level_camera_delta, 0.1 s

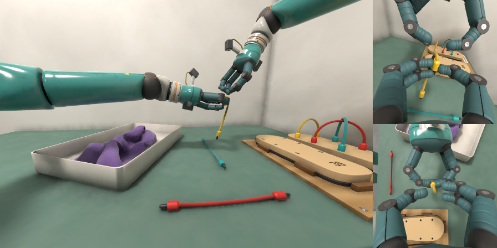R 127 -16 405, -49 87 -8, -15 0 99, 24, tips 0 -21 130, 12 20 130, -12 20 130. L 123 19 400, 97 21 13, 18 -19 -96, 5, tips 0 13 129, 12 -10 130, -12 -9 129. Base. Camera 162, 0 20 98, 100 0 0

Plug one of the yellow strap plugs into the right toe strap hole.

R500501500500500500501t500500500i500501500m500501500 L500501500500500499495t500490494i500510494m500508496 B500500500
